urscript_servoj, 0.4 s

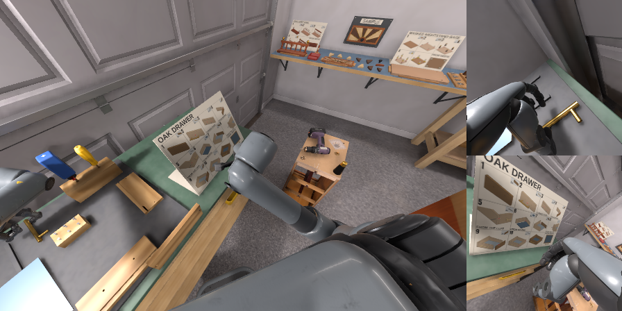R joints 6 25 -32 143 -5 -110 47, 431 -163 191, 0 -4 -100, 98 -19 1, 36, tips 17 20 123, 26 73 125, 6 73 124, -15 73 121. L joints 46 62 -62 56 59 -93 133, 529 615 48, 0 -1 -100, 62 -79 1, 26, tips 17 -17 108, 26 -73 109, 6 -44 75, -13 -40 67. Torso joints 721. Base. Camera 124 -26 633, 62 -22 -75, -33 -94 0
servoj([0.1109, 0.4432, -0.5630, 2.4903, -0.0888, -1.9158, 0.8260]) # right
rq_move(158) # right
set_thumb([0.017, 0.020, 0.123]) # right
set_index([0.026, 0.073, 0.125]) # right
set_middle([0.006, 0.073, 0.124]) # right
set_ring([-0.015, 0.073, 0.121]) # right
servoj([0.7956, 1.0901, -1.0739, 0.9791, 1.0225, -1.6179, 2.3275]) # left
rq_move(187) # left
set_thumb([0.017, -0.017, 0.108]) # left
set_index([0.026, -0.073, 0.109]) # left
set_middle([0.006, -0.044, 0.075]) # left
set_ring([-0.013, -0.040, 0.067]) # left
set_torso([0.721])
set_base([0.000, 0.000, 0.0000])

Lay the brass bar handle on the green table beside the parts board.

set_index([0.026, 0.072, 0.125]) # right
servoj([0.7928, 1.0759, -1.0777, 0.9604, 1.0167, -1.6052, 2.3273]) # left
rq_move(213) # left
set_thumb([0.017, -0.023, 0.108]) # left
set_index([0.025, -0.066, 0.109]) # left
set_middle([0.006, -0.043, 0.075]) # left
set_ring([-0.013, -0.041, 0.066]) # left
set_base([0.000, 0.000, -0.0002])
